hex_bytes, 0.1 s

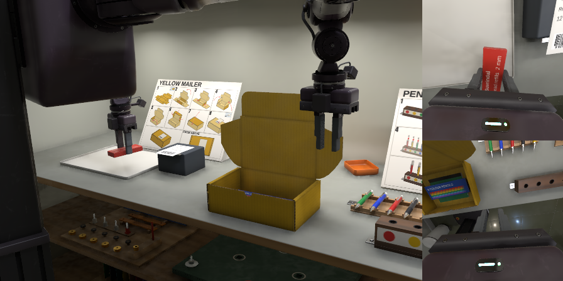R 238 252 908, 0 100 0, 76 0 -64, 24. L -308 383 1430, 1 100 0, 66 0 -75, 43. Base. Camera 1264, -1 25 97, 100 5 0

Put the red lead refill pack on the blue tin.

800800800800800800C777FD8F17A68018068ADB2D800800800
